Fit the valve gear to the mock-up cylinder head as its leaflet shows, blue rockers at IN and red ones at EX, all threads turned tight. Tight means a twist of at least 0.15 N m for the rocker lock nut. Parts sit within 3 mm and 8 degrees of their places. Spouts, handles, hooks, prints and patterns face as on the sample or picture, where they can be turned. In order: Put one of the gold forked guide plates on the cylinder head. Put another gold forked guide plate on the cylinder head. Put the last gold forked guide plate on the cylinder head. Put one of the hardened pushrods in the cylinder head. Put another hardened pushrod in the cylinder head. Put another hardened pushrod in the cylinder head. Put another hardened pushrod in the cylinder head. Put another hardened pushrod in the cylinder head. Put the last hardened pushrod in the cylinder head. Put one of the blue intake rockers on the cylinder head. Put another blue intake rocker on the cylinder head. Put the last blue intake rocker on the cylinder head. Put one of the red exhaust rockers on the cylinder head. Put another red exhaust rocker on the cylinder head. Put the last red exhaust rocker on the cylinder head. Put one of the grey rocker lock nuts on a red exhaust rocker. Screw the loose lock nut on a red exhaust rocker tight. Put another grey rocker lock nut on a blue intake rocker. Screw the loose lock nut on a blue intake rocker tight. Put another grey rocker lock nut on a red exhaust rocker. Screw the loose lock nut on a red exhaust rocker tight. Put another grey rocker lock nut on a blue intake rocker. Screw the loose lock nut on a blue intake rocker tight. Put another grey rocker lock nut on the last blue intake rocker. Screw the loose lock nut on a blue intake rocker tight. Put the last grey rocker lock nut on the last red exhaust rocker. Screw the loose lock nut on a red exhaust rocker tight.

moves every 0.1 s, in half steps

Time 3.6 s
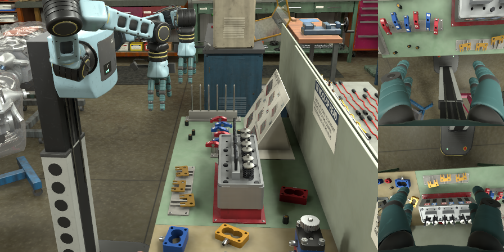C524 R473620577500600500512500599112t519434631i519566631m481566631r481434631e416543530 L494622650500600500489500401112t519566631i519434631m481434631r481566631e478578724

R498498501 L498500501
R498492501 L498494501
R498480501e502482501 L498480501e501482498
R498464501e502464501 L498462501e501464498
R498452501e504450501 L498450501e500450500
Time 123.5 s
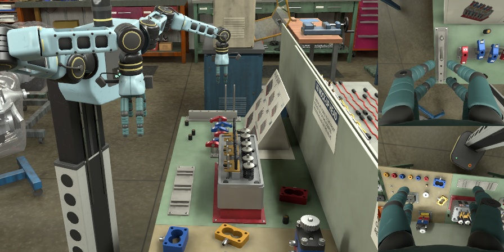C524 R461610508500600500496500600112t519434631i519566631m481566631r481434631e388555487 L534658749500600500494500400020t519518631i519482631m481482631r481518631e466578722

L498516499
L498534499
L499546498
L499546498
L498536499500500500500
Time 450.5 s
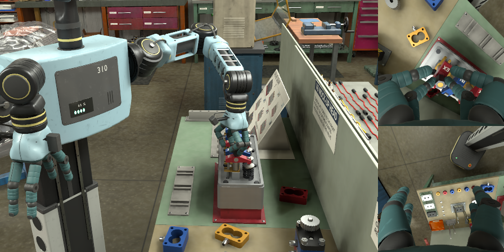C524 R427610424500600500524500597112t519434631i519566631m481566631r481434631e351555423 L529652545493600496448500586026t519521609i519479609m481484631r481514634e508579617

hold
hold
Lm500495500r500505500
Lm500491500r500508500
Lm500490499r500511500
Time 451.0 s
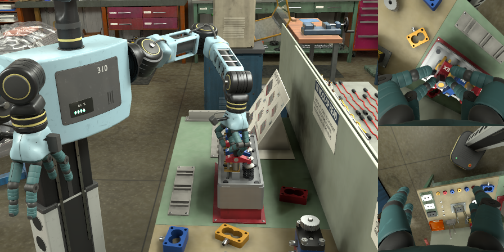C524 R427610424500600500524500597112t519434631i519566631m481566631r481434631e351555423 L529652544492600496450500586026t519521609i519479609m481482631r481518633e509579617

Lm500493500r500506500
Lm500500501r500500499
Lm500503501r500496499
Lm500504500
Lr500497499
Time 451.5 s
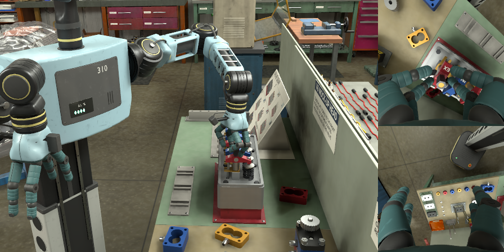C524 R427610424500600500524500597112t519434631i519566631m481566631r481434631e351555423 L529652544493600496450500586026t519521609i519479609m481479631r481521632e509579617

hold
Lm500501500
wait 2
L499496498500466500500
L502492492500430500500
L507492490500390500500
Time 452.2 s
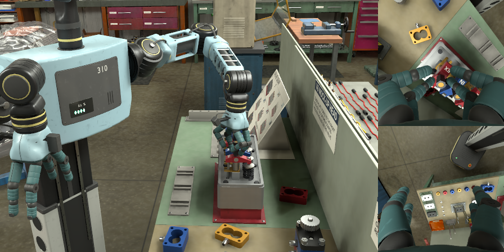C524 R427610424500600500524500597112t519434631i519566631m481566631r481434631e351555423 L529651544493600495433499574026t519521609i519479609m481480631r481519631e508579617

L513494489500364500500
L517498490500348500500
L520498495498340499500
L523498500498338499500
L521498506498338499500
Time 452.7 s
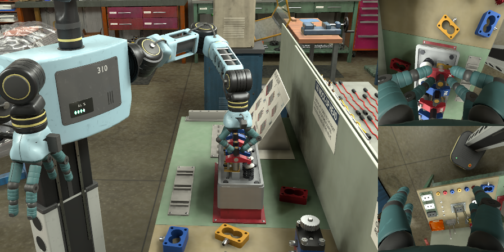C524 R427610424500600500524500597112t519434631i519566631m481566631r481434631e351555423 L534651542501600491402499479026t519521609i519479609m481480631r481519631e508579617

L519500512500338500500
L516500515500338500500
L513500520501338498500
L508498521501338498500
L503498524501338498500
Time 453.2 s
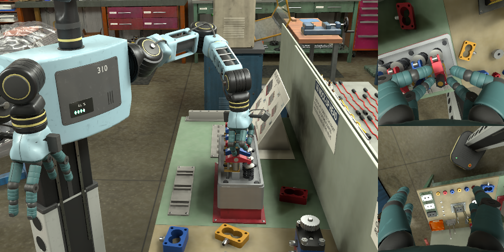C524 R427610424500600500524500597112t519434631i519566631m481566631r481434631e351555423 L537651546508600497475499403026t519521609i519479609m481480631r481519631e508578617

L499498525500338500500
L495500526500338500500
L489500524502338501500
L484500520502338501500
L479498515502338501500
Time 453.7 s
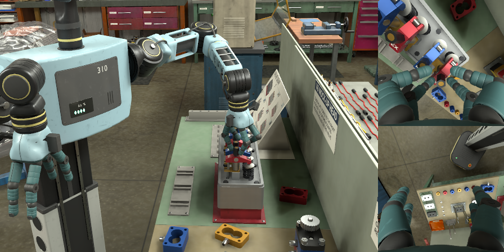C524 R427610424500600500524500597112t519434631i519566631m481566631r481434631e351555423 L536651550506600506576500435026t519521609i519479609m481480631r481519631e508578617

L476498512500338500500
L475498507500338500500
L474500503502338501500
L476500497502338501500
L478500491502338501500
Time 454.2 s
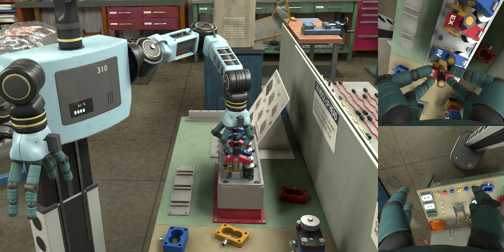C524 R427610424500600500524500597112t519434631i519566631m481566631r481434631e351555423 L531651551497600508592500539026t519521609i519479609m481480631r481519631e508578617

L479500486500340500500
L484498485500354500500
L487498486500374500500e499506502
L493498490500414500500
hold
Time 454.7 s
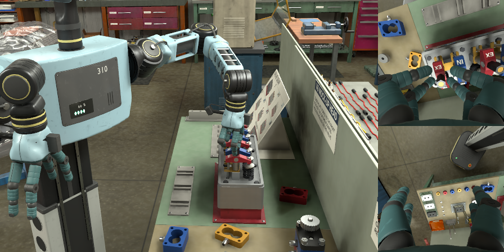C524 R427610424500600500524500597112t519434631i519566631m481566631r481434631e351556423 L528651548492600503529499596026t519521609i519479609m481480631r481519631e509579617

hold
L498500501
hold
hold
Lm500509500r500492500
hold
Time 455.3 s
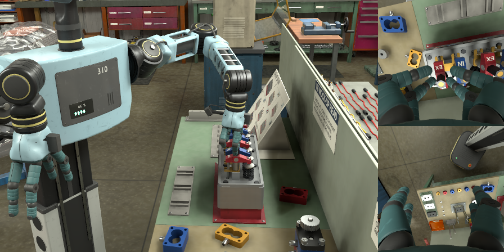C524 R427610424500600500524500597112t519434631i519566631m481566631r481434631e351556423 L528651548492600503525499597026t519521609i519479609m481484631r481516632e508579617

Lm500507500
Lm500506500r500493499
Lm500509498r500489497
Lm500512497r500486495
Lm500515495r500483494
Lm500517493r500482492
Lm500518492
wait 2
L498500506500532500500
L503500511500570500500
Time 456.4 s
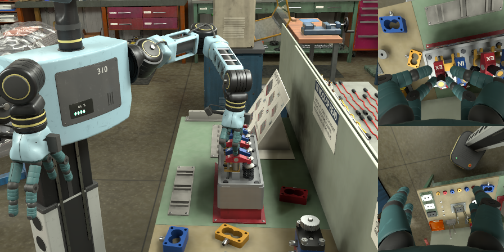C524 R427610424500600500524500597112t519434631i519566631m481566631r481434631e351556423 L528651548492600503528500596026t519521609i519479609m481487632r481514632e508579617

L506500516500610500500
L511500518500636500500
L515500515500652500500
L519500512500660500500
L521500508500662500500
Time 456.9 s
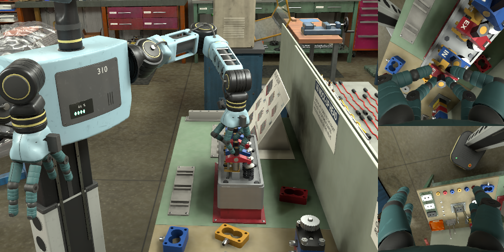C524 R427610424500600500524500597112t519434631i519566631m481566631r481434631e351556423 L531651551497600508592500539026t519521609i519479609m481487632r481514632e508579617

L522500502500662500500
L522500496500662500500
L519500491501662498500
L517500486501662498500
L513500483501662498500
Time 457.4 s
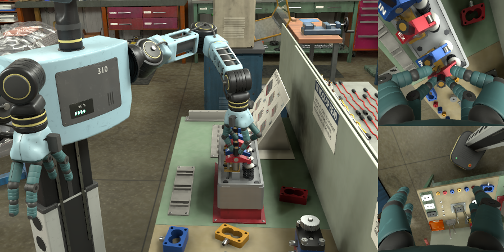C524 R428610424500600500524500597112t519434631i519566631m481566631r481434631e351556423 L536651550506600506576500435026t519521609i519479609m481487632r481514632e508578617

L508500479500662500500
L505500476500664500500
L498500477498664499500
L492500477498662499500e499504504
L488500478498662499500
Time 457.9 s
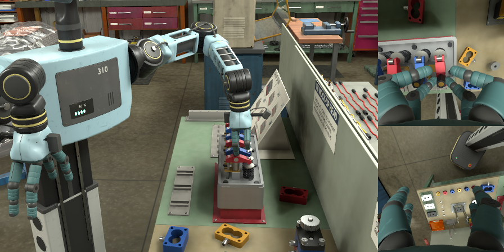C524 R428610424500600500524500597112t519434631i519566631m481566631r481434631e351556423 L537651546508600498475500403026t519521609i519479609m481487632r481514632e508578617

L483500480498662499500
L480500484500662500500
L476500489500662500500
L473500494500662500500
L473500499499662502500
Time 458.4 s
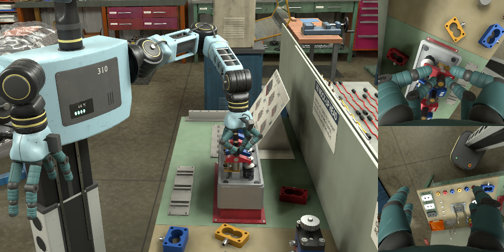C524 R427610423500600500524500597112t519434631i519566631m481566631r481434631e351556423 L534651542502600492402500479026t519521609i519479609m481486632r481514632e508579617

L474500505499662502500
L474500509499660502500
L480500513499648502500
L483500514499626502500
L488500511499586502500
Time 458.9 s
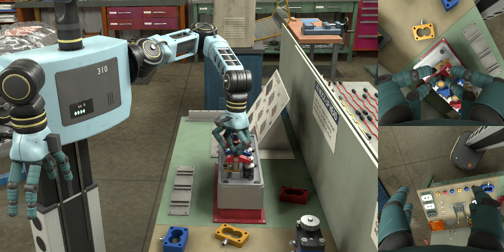C524 R427610424500600500524500597112t519434631i519566631m481566631r481434631e351556423 L529651544493600495433499574026t519521609i519479609m481486632r481514632e508579617

hold
L497500503500518500500
hold
hold
hold
Lm500493500r500507500
